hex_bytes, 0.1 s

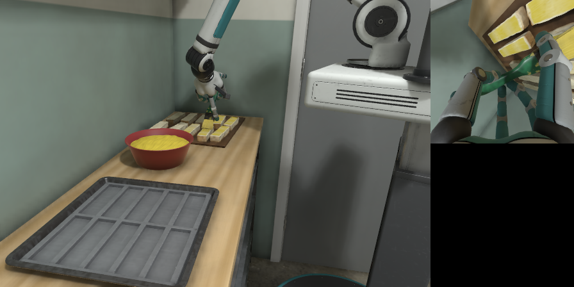R -3 247 1210, 18 64 75, -97 0 23, 18, tips 0 -17 147, 89 -29 145, 10 13 146, -11 14 147, -96 -31 142. Base. Camera 1205, 1 34 94, 100 -2 0

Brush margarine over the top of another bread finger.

7E9814798800800800FA9800800800800800800800800800800800800800800800800800800
